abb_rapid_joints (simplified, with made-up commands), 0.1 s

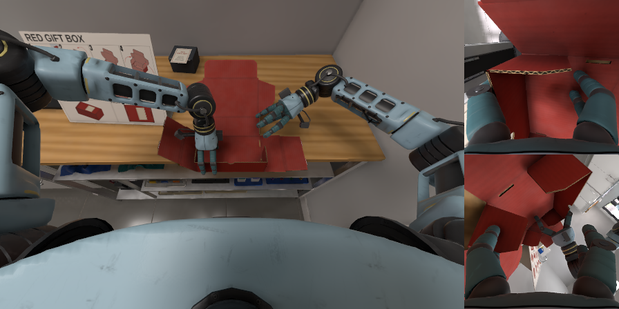R joints 64 52 -74 89 -46 74 50, 436 -102 946, -31 81 -50, -77 10 63, 112, tips 19 -70 129, 19 69 130, -19 68 130, -19 -78 125. L joints 104 27 -120 110 -72 67 73, 351 74 869, -22 0 -98, 98 0 -22, 94, tips 19 56 131, 19 -55 131, -19 -55 131, -19 56 131. Torso joints 678. Base. Head 0 63. Camera 111 -2 1359, 46 0 -89, -1 -100 0
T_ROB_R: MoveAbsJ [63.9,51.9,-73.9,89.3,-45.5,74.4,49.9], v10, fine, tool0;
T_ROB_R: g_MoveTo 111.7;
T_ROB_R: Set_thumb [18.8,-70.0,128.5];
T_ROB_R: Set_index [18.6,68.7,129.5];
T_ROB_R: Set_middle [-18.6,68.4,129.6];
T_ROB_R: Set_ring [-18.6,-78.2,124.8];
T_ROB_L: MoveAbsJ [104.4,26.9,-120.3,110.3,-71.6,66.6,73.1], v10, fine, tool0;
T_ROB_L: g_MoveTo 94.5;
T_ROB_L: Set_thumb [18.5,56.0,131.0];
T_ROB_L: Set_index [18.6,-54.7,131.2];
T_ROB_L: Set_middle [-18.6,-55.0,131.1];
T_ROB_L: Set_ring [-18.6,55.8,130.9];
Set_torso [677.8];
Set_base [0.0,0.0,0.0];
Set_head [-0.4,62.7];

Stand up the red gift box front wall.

T_ROB_R: MoveAbsJ [60.6,60.6,-74.0,104.6,-49.5,65.8,48.9], v800, fine, tool0;
T_ROB_R: g_MoveTo 110.2;
T_ROB_R: Set_thumb [18.8,-63.5,131.6];
T_ROB_R: Set_index [18.6,58.7,133.0];
T_ROB_R: Set_middle [-18.6,58.9,133.1];
T_ROB_R: Set_ring [-18.6,-62.0,131.8];
T_ROB_L: MoveAbsJ [103.3,26.4,-121.1,108.9,-72.9,65.8,72.7], v60, fine, tool0;
T_ROB_L: g_MoveTo 79.6;
T_ROB_L: Set_thumb [18.6,55.9,131.0];
T_ROB_L: Set_index [18.6,-42.2,134.2];
T_ROB_L: Set_middle [-18.6,-42.6,134.2];
T_ROB_L: Set_ring [-18.6,56.0,131.1];
Set_torso [676.3];
Set_base [-0.1,0.0,0.0];
Set_head [-0.3,62.6];
